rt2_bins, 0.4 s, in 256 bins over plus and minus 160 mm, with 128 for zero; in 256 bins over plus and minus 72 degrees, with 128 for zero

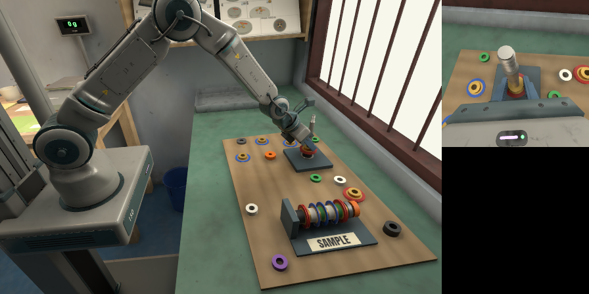R 730 165 78, 63 15 -76, 24 -97 0, 33. Base. Camera 414 -494 521, 1 84 -54, 100 -6 -7

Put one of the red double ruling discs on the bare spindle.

0 128 128 127 128 128 128 140 128 128 128
